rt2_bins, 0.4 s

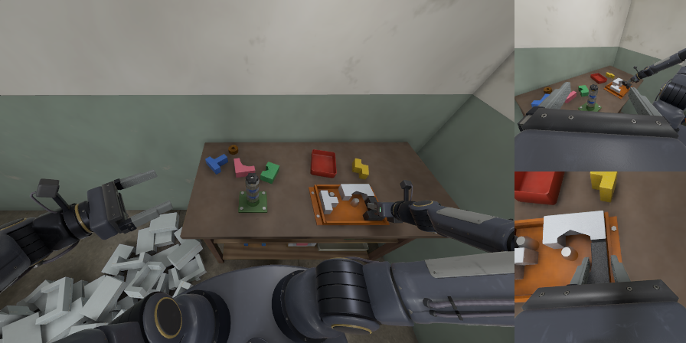R 320 -545 47, 58 -10 -81, -16 -99 1, 39. L 316 174 348, 45 -88 -13, -88 -46 10, 110. Camera 46 -14 700, 63 -10 -77, -17 -99 0

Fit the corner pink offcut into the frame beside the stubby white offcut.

0 129 136 172 129 130 132 71 128 128 128 128 128 128 0
